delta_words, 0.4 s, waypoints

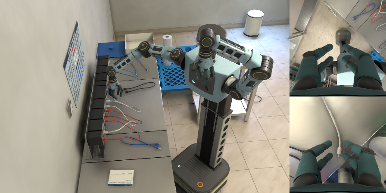R -295 1383 1570, 9 99 -13, -72 -2 -69, 26, tips 19 -21 131, 19 21 131, -19 21 131, -19 -21 131. L 239 825 1043, 0 100 0, -65 0 76, 22, tips 19 19 131, 19 -19 131, -19 -19 131, -19 19 132. Base. Camera 2325, -4 67 75, 100 6 0

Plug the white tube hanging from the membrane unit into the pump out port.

R left 7 down 25 near 3 tipaway 5 cw 3 tipleft 4i500501501m500500500r500500500 L right 0 open 1t500500501i500499500 B500500500
